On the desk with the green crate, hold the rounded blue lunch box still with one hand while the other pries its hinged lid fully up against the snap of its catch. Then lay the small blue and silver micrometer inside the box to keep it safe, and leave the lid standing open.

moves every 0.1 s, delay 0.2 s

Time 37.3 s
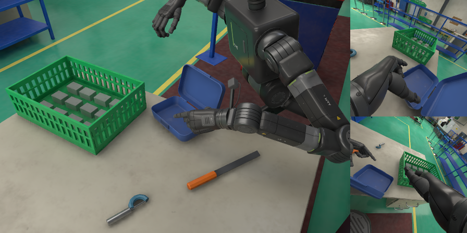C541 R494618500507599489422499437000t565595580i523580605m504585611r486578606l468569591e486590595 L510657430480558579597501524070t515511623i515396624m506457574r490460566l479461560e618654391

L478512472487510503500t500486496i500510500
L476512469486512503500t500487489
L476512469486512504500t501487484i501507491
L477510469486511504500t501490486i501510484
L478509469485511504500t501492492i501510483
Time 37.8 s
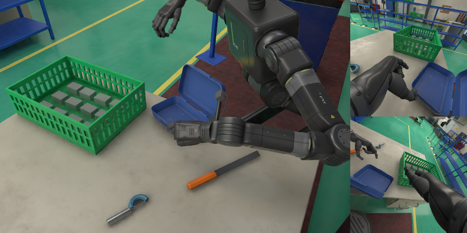C541 R494618500507599489422499437000t565595580i523580605m504585611r486578606l468569591e486589595 L499663415491573568600508504039t516488614i515412624m506457574r490460566l479461560e605643381

L479507469485511503500t500497497i501509489
L480506471486511503500t500495499i500503496
L481504473486512504500i500504500
L481503473485512504500t500499500i500502500l500500499
L482502473485512504500t500495499i501508498m500500498r500500498l500500498
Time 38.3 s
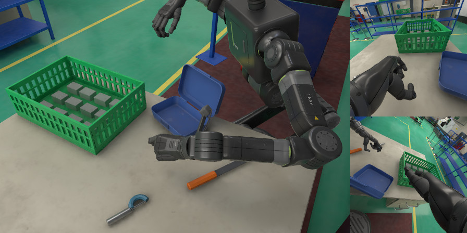C541 R494618500507599489422499437000t565595580i523580605m504585611r486578606l468569591e486589595 L489667400498586551598512483024t516480606i516424607m506457574r490460566l479461560e591644379

L482501473485512503500t500499500i500503500m500499500r501500500l500500499
L483501474486511503500t500495499i501506498m500500499r500500499l501500499
L483502474486511504500t500503500i499498501m500500501r500500501l501500501
L483502473485512504500t501502501i500498501
L482502473485512503500l500500501
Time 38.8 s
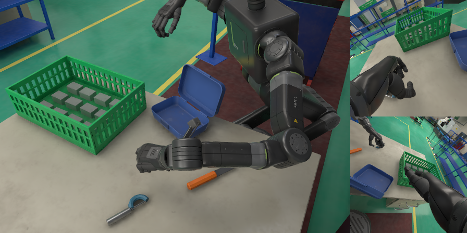C541 R494618500507599489422499437000t565595580i523580605m504585611r486578606l468569591e486589595 L479668383501597526590510457017t516475606i517431606m506457574r490460565l479461559e569646381

L482502474486512503500
L483503474486512504500
L484502474485511504500
L483502473485511504500
L483502473485512503500
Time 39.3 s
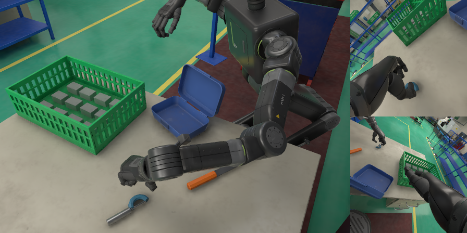C541 R494618500507599489422499437000t565595580i523580605m504585611r486578606l468569591e486589595 L469670367498600501578502437021t517478607i517428608m506457574r490460566l479461560e553640384

L484503475486511503500
L490502485491507502500
L497501495496503501500
hold
hold
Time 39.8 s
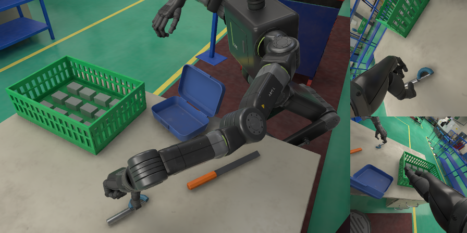C541 R494618500507599489422499437000t565595580i523580605m504585611r486578606l468569591e486589595 L463671357493598484568493427021t517478607i517428608m506457574r490460566l479461560e541632388

hold
hold
L501512500
L500523498
L500529497
L499526498
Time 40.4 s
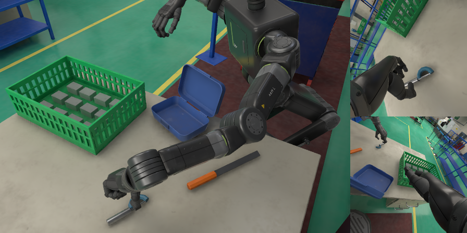C541 R494618500507599489422499437000t565595580i523580605m504585611r486578606l468569591e486589595 L463674356493598484568493427021t517478607i517428608m506457574r490460566l479461560e541634389

L500521500
L501515501
L501508501
hold
hold
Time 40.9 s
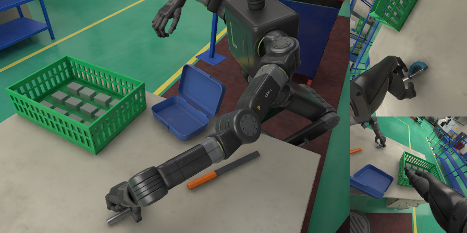C541 R494618500507599489422499437000t565595580i523580605m504585611r486578606l468569591e486589595 L463685355493598484568493427021t517478607i517428608m506457574r490460566l479461560e539636391

L501501501t500497499i500503500
L501502501t500495499i500505500
Lt500495500
Li500505500
Li500504500
L501501501t500498500i500504501
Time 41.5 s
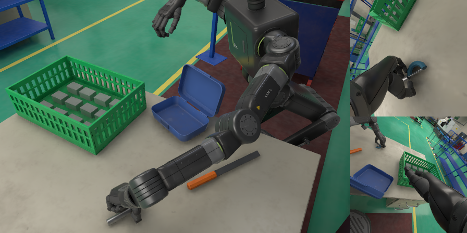C541 R494618500507599489422499437000t565595580i523580605m504585611r486578606l468569591e486589595 L462685355493598484568493427014t517474606i517433607m506457574r490460566l479461560e539636391

Lt500498500i500504501
Lt500497500i500504501
Lt500497500i500505500
Lt500500499i500505500
Lt500502500i500503500
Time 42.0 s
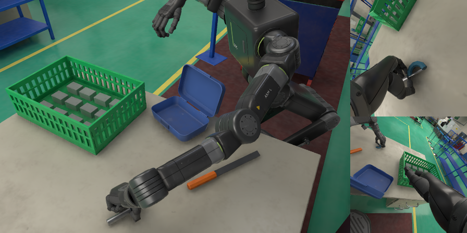C541 R494618500507599489422499437000t565595580i523580605m504585611r486578606l468569591e486589595 L462685355493598484568493427008t517470607i518438608m506457574r490460566l479461560e539636391

Lt501494497i501506497m500500499r500500499l500500499
Lt502485494i503512493m500500497r500500497l501500497
Lt503480490i504516489
L501499501t502482491m500500497r500500497l501499497
L501491501t502482491i502517490m500500497r500500497l501500497
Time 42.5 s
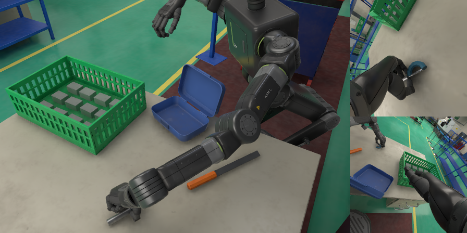C541 R494618500507599489422499437000t565595580i523580605m504585611r486578606l468569591e486589595 L462685355493598484568493427004t518468606i520441607m506457572r490460564l479461558e539636391

L500480501t501484493i503516491m500500497r500500497
L501467504500499501500t501488494i503514492m500500497r500500497l500500498
L504459508500497500500t501490495i502513493m500500497r500500497l500500498
L509462516500494499500t501488494i502515492m500500497l500500498
L511469525500490499500t501486492i503516490m500500497r500499497l500499498e529505485
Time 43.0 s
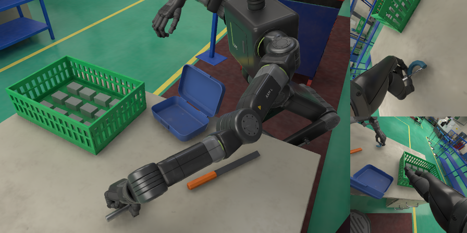C541 R494618500507599489422499437000t565595580i523580605m504585611r486578606l468569591e486589595 L462676356493598484568493427004t518467606i519440608m506457568r490460560l479461554e542635388

L514473534500487498500t501484491i502518489m500500497
L517473541500485498500t502483491i503518488m500499498
L519472545500484498500r499499499l500499499
L520472546500483498500m500498499
L519474544501483498500
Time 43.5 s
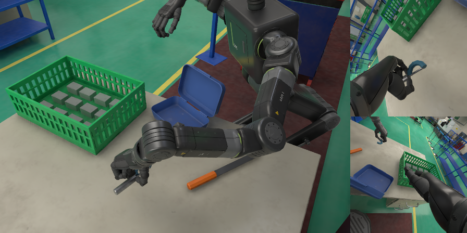C541 R494618500507599489422499437000t565595580i523580605m504585611r486578606l468569591e486589595 L469660371499598482582490443004t518467606i519441608m506456563r490459557l479460552e559638381

L518479544501482498500r500498499l500499500
L518487544501482498500
L518496544500481497500
L517504543500481497500
L516509543500481497500
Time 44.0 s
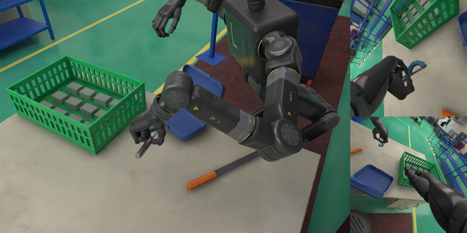C541 R494618500507599489422499437000t565595580i523580605m504585611r486578606l468569591e486589595 L479650394508598483595487471004t518467606i519441608m506455563r490457556l478458551e564637379

L517512543500481497500
L517512543500481497500
L516512542501481498500e482499506
L516512542500481498500e480490504
L517512542500481498500e476484505
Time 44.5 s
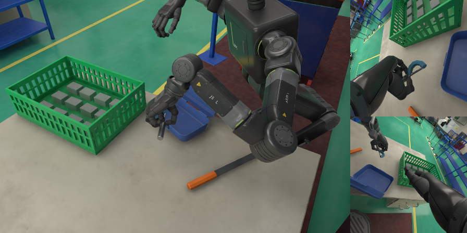C541 R494618500507599489422499437000t565595580i523580605m504585611r486578606l468569591e486589595 L488655416518597487598482505004t518467606i519441608m506455563r490457556l478458551e559640382

L517512543500481497500e470483508
L517512543501480497500e467482511
L517512542500480497500e464481514
L517513542500481498500e462478518
L516513542500481498500e460473521
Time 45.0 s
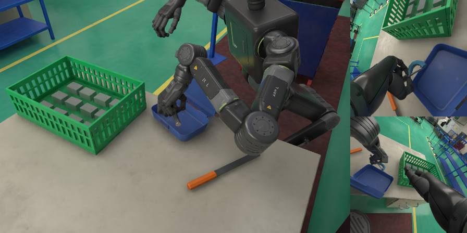C541 R494618500507599489422499437000t565595580i523580605m504585611r486578606l468569591e486589595 L497661438525597494590478538004t518467606i519441608m506455563r490457556l478458551e545633386

L513509532500485498500e469476518
Le485486510
hold
L501501500
hold
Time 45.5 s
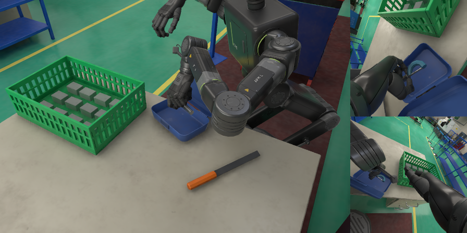C541 R494618500507599489422499437000t565595580i523580605m504585611r486578606l468569591e486589595 L503665453529596499578477557004t518467606i519441608m506455563r490457556l478458551e533625393

L500510501e500495499
L500524501e502492497
L500533500e502491497
L500533500i504519487e501489497
L501528499e500492499
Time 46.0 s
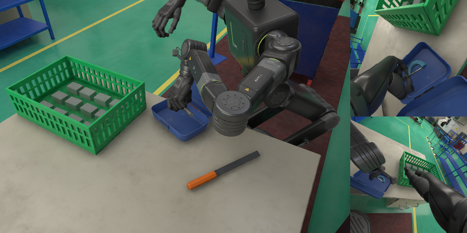C541 R494618500507599489422499437000t565595580i523580605m504585611r486578606l468569591e486589595 L503672453529596500579476557004t518467606i519441608m506455563r490457556l478458551e534624392

L501520500e500498500
L501512500
hold
L500502500
hold
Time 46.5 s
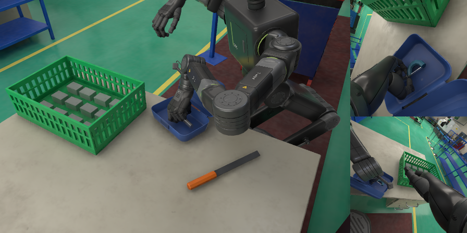C541 R494618500507599489422499437000t565595580i523580605m504585611r486578606l468569591e486589595 L503683453529596500579476557004t518467606i518441608m506455563r490457556l478458551e534624392

Lt501484493i504518488
Lt500492497i502509495
L501500500t500500499i500501500
L501498500t500501499i500499500
Lt500502500i500499500
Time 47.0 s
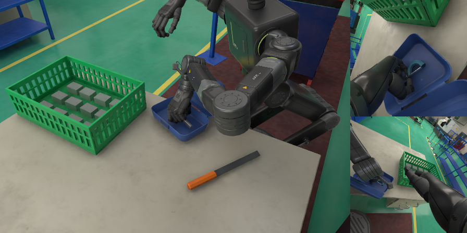C541 R494618500507599489422499437000t565595580i523580605m504585611r486578606l468569591e486589595 L503683452529596500579476557005t518468607i518441608m506455563r490457556l478458551e534624392

L501497501t500502500i500499499
L501496501t500503500i500497499m500500501
L501491500t499508501i498489499m500501505r500502504l501502502e499487499
L500483500t499507500m500502507r500501504l500501503e499476499
L498475498500499501500t499505500i499493500m500502508r500502507l501502505e500472499
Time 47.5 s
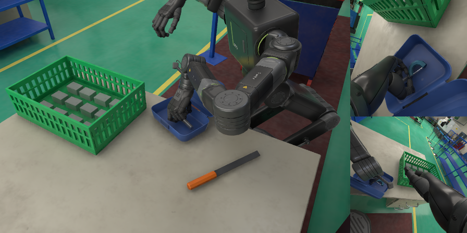C541 R494618500507599489422499437000t565595580i523580605m504585611r486578606l468569591e486589595 L503681453529596500579476557010t518471606i518437608m506455563r490457556l478458551e534622392

L495471496499499504500m500500506l500501503e503471498
L488477490498499508500m500500504r500500504l500500502e507472496
L479487484497499512500r500500502l500500502e510479494
L474497481497498514500m500500502r500500502e510492493
L474501480497498515500m500500501e510499493
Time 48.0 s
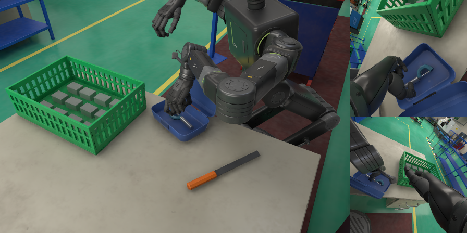C541 R494618500507599489422499437000t565595580i523580605m504585611r486578606l468569591e486589595 L499669449521598499579484559020t517477607i517428608m506456573r490459564l478460556e536610390

L480506485497498513500r500500502l500500502
L488514491498499508500
L495521497499500504500
L499525499l501501501
L501520500
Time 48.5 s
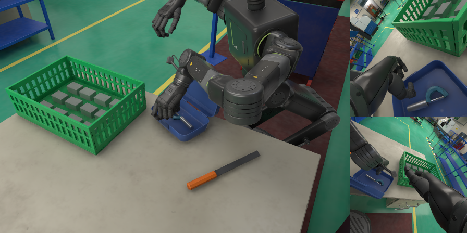C541 R494618500507599489422499437000t565595580i523580605m504585611r486578606l468569591e486590595 L487672442502600495579502561020t517478607i517428608m506456574r490459566l478460559e538613388

hold
hold
hold
Lt500497500i500503500
Lt500495500i500505500
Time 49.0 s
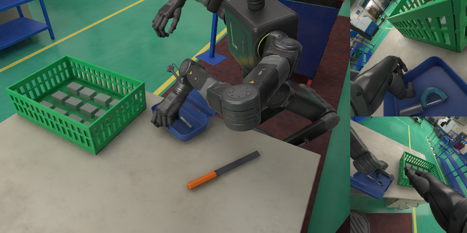C541 R494618500507599489422499437000t565595580i523580605m504585611r486578606l468569591e486589595 L487678441501600494579503561020t517477607i517428608m506456574r490459566l479461560e538616388

hold
Li500505500
Li500505500
Lt500499500i500505500
Lt501498500i501505500
Lt501497500i501505500
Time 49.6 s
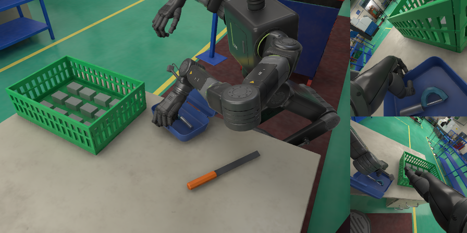C541 R494618500507599489422499437000t565595580i523580605m504585611r486578606l468569591e486590595 L487678441501600494579503561011t517472607i518436608m506457574r490459566l479461560e538616388

Lt500496500i501505500
Lt500496500i501505500
Lt500496500i500501500
Lt500497500
L501501501t500497499
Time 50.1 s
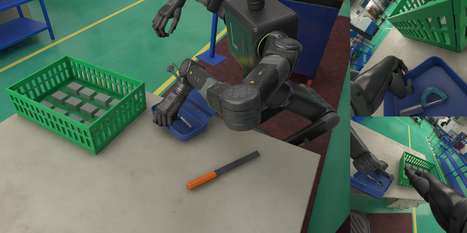C541 R494618500507599489422499437000t565595580i523580605m504585611r486578606l468569591e486590595 L487678441501600494579503561004t518468607i519442608m506457574r490459566l479461560e538616388

Lt500497499
Lt500497500
Lt500497500
hold
Lt500498500
hold
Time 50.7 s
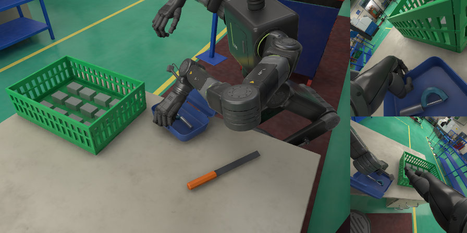C541 R494618500507599489422499437000t565595580i523580605m504585611r486578606l468569591e486590595 L487678441501600494579503561000t518461606i518441608m506457574r490459566l479461560e538616388

Lt500497500
Lt500497500
Lt500496500
Lt500500499i500503499r500500499
Lt500498497i501505497m500500498r500500498l500499498
Lt501496496i502508496m500500497r500500497l501500497
Lt501494496i502509495m500500497r500500497
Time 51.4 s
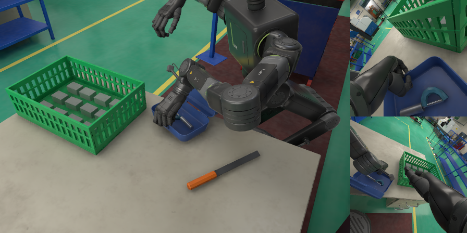C541 R494618500507599489422499437000t565595580i523580605m504585611r486578606l468569591e486590595 L487678441501600494579503561000t518458605i518442608m506457574r490459566l479461559e538616388

Lm500500497r500500497l501500497
Lt501493496m500500497r500500497
Lm500500497r500500497l500500498
L499500499m500500497r500500497l500500498
L495500493m500500497l500500498
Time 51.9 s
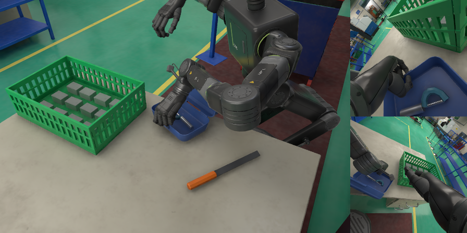C541 R494618500507599489422499437000t565595580i523580605m504585611r486578606l468569591e486590595 L487678441501600495579503561000t518458605i520443607m506456569r490460561l479461555e538616388

L491500487m500500497r500499497l500499498
L489500483
L490500484m500499497l500499498e509493495
L494500490r499499498
hold
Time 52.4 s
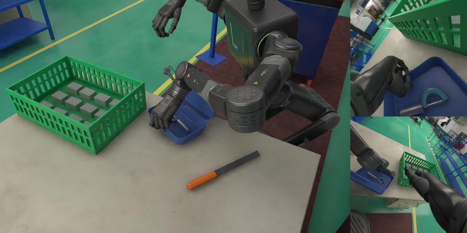C541 R494618500507599489422499437000t565595580i523580605m504585611r486578606l468569591e486589595 L483678435501600494579502561000t518458605i520444607m506456564r490459558l479460552e542616386

hold
Lt500495497i500506497l500499500
Lt500499499i500502499l500499500
L501499501t500501500i500499500r500500501l500500501
L501498501t500501500l500501500
L501498501t500502500i500498500
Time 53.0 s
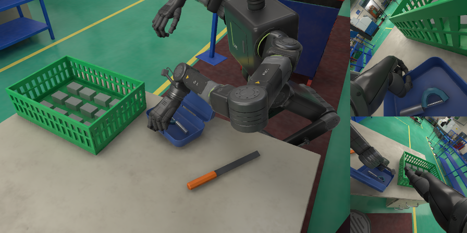C541 R494618500507599489422499437000t565595580i523580605m504585611r486578606l468569591e486589595 L483678434501600494579503561000t518459605i519443608m506455563r490458556l478459551e542615386

L501497500t500503500i500498499
L501494500t500508501i500494499m500501502r500501501l501500501
L501489500t499513502i498488500m500501506r500500502l501500503
L501481500t499513500i498488500m500502507r500501506l501501503
L501473499t499511501i498493501m500501507l501501506
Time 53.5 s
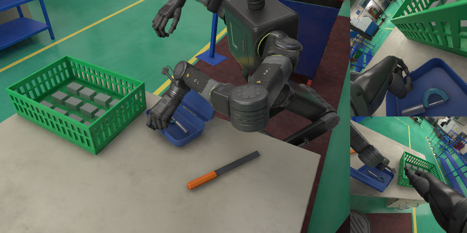C541 R494618500507599489422499437000t565595580i523580605m504585611r486578606l468569591e486589595 L483675434501600494579503561006t518466606i519436607m506456565r490459558l478460552e543614386

L501467493t499506500i499498500m500500505r500500504
L501464486m500499504r500500502e516479494
L501462478r500500502l500500502e522478492
L500461474t500501500
L500461472r500500502
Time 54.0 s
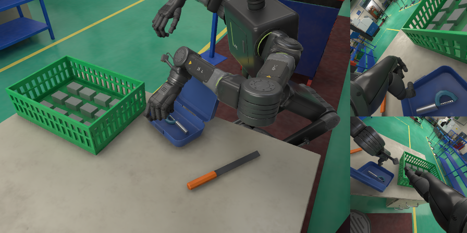C541 R494618500507599489422499437000t565595580i523580605m504585611r486578606l468569591e486589595 L483658429501600494579503561019t517477606i517429608m506457574r490459564l479461558e549606383

L501463474
L501477483
L501491494
hold
hold
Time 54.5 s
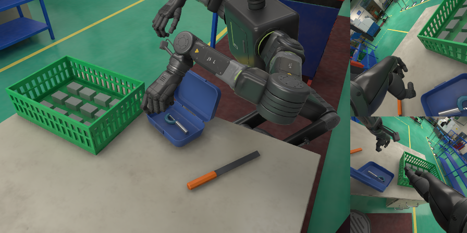C541 R494618500507599489422499437000t565595580i523580605m504585611r486578606l468569591e486589595 L483643418501600495579503561020t517478606i517429607m506457574r490459566l479461559e558603380

hold
hold
hold
hold
hold
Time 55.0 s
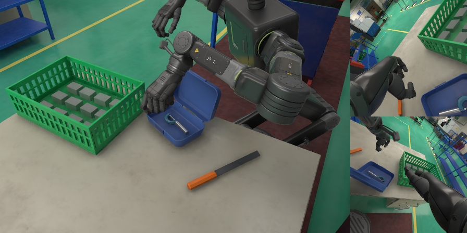C541 R494618500507599489422499437000t565595580i523580605m504585611r486578606l468569591e486589595 L483643418501600494579503561020t517478606i517429607m506457574r490459566l479461559e558602380

hold
hold
hold
hold
hold
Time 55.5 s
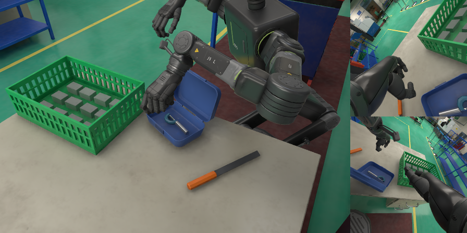C541 R494618500507599489422499437000t565595580i523580605m504585611r486578606l468569591e486589595 L483643418501600494579503561020t517478606i517429607m506457574r490459566l479461559e558602380

done
